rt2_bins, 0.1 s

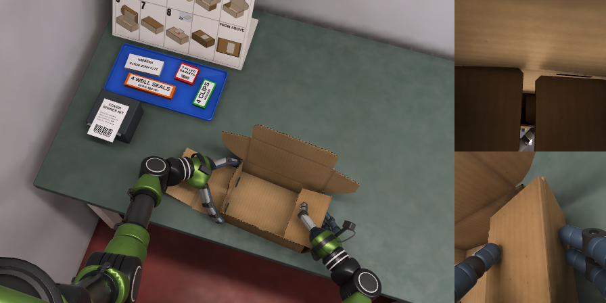R 514 -129 919, 73 35 -58, -6 -83 -56, 53, tips 0 -35 145, 12 33 146, -12 37 146. L 516 94 880, -7 -83 -55, 100 -8 1, 126, tips 0 85 138, 12 -87 139, -12 -88 137. Base. Camera 140 -11 2218, 34 11 -94, 30 -95 0

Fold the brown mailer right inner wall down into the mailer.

0 128 128 128 128 128 128 187 128 129 127 128 127 128 128 127 127 128 128 128 128 128 128 0 128 128 128 128 128 128 128 128 128 128 128 128
